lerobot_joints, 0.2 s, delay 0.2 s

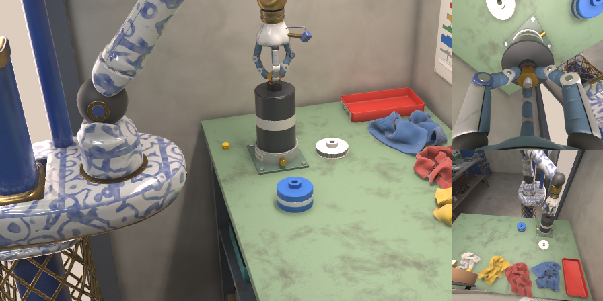R joints 11 32 48 93 -25 67 -159, 500 186 250, 0 0 -100, -93 -36 0, 27, tips 0 -21 146, 19 11 146, -19 10 146. Torso joints 586. Base. Camera 115 -1351 926, 14 86 -49, 98 -19 -7
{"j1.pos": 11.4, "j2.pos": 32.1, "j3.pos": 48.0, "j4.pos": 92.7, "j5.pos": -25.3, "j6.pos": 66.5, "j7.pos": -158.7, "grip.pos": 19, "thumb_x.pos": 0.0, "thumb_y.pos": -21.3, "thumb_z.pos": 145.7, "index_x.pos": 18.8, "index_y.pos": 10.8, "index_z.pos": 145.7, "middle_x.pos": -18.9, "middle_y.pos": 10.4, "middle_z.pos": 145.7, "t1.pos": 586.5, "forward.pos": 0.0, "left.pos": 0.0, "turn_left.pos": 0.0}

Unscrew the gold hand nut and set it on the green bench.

{"j1.pos": 13.7, "j2.pos": 33.1, "j3.pos": 51.5, "j4.pos": 93.2, "j5.pos": -27.5, "j6.pos": 66.7, "j7.pos": -172.5, "grip.pos": 23, "thumb_x.pos": 0.0, "thumb_y.pos": -23.8, "thumb_z.pos": 146.0, "index_x.pos": 21.3, "index_y.pos": 11.5, "index_z.pos": 145.9, "middle_x.pos": -21.6, "middle_y.pos": 12.7, "middle_z.pos": 146.0, "t1.pos": 586.4, "forward.pos": 0.0, "left.pos": 0.1, "turn_left.pos": 0.0}
